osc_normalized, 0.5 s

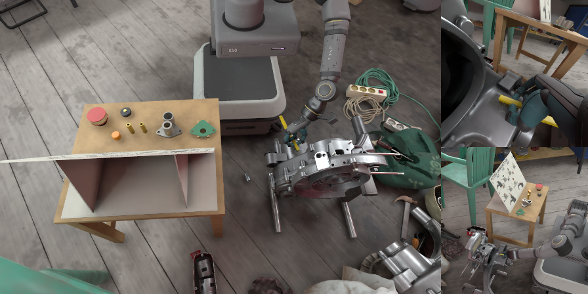R 451 168 302, 45 10 -89, 9 -99 -6, 0, tips 13 29 90, 16 47 92, 6 38 52. Base. Camera 881 -108 1099, -48 1 -88, 4 100 -1

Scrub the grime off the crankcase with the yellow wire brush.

[0.036, -0.001, 0.000, 0.000, 0.000, 0.000, 1.00, 0.008, 0.002, 0.000, 0.000, 0.000, 0.000, 0.000, 0.000, 0.000, 0.000, 0.000, 0.000]
